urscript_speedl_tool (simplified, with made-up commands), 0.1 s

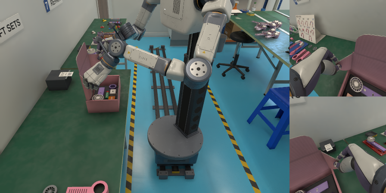R -264 490 1025, -43 74 -51, -77 -1 63, 0, tips 16 40 123, 17 52 126, 6 45 63, -10 43 56, -22 42 51. L -245 490 731, -33 90 28, 64 0 77, 0, tips 16 -44 123, 16 -55 125, 7 -45 63, -10 -43 56, -22 -41 51. Camera 671, 0 60 80, 100 0 0

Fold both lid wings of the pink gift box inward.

right: speedl(in_tool([-0.006, -0.004, -0.004, 0.00, 0.00, 0.00]), a=5)
right: rq_move(255)
right: set_thumb([0.000, 0.000, 0.000])
right: set_index([0.000, 0.000, 0.000])
right: set_middle([0.000, 0.000, 0.000])
right: set_ring([0.000, 0.000, 0.000])
right: set_little([0.000, 0.000, 0.000])
left: speedl(in_tool([0.000, 0.000, 0.000, 0.00, 0.00, 0.00]), a=5)
left: rq_move(255)
left: set_thumb([0.000, 0.000, 0.000])
left: set_index([0.000, 0.000, 0.000])
left: set_middle([0.000, 0.000, 0.000])
left: set_ring([0.000, 0.000, 0.000])
left: set_little([0.000, 0.000, 0.000])
